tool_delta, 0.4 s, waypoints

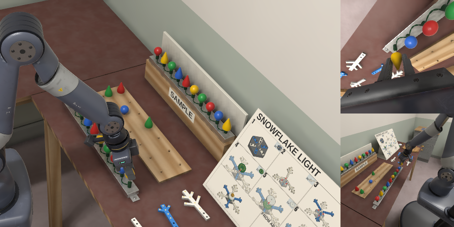R 22 1229 1120, 32 95 5, -13 0 99, 27. Camera 2113, 7 66 75, 99 -11 0

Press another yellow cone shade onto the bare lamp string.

R498501501500500500473
